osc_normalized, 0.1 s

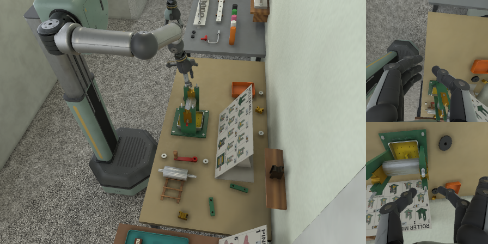R 540 15 270, 27 6 -96, 0 100 6, 44, tips 0 -31 146, 23 101 131, 0 30 148, -23 101 131. L 391 367 323, 0 -1 -100, 100 0 0, 20, tips 0 20 145, 23 -18 147, 0 -18 147, -23 -18 147. Base. Camera 710 -1050 1277, -13 61 -78, 99 15 -5

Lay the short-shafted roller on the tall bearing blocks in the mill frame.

[0.000, 0.000, 0.000, 0.000, 0.000, 0.000, -0.82, 0.000, -0.068, -0.013, 0.000, -0.038, 0.021, 0.000, 0.076, -0.011, 0.000, -0.046, 0.024, 0.000, 0.000, 0.000, 0.000, 0.000, 0.000, 0.68, 0.000, 0.000, 0.000, 0.000, 0.000, 0.000, 0.000, 0.000, 0.000, 0.000, 0.000, 0.000, 0.000, 0.000, 0.000]
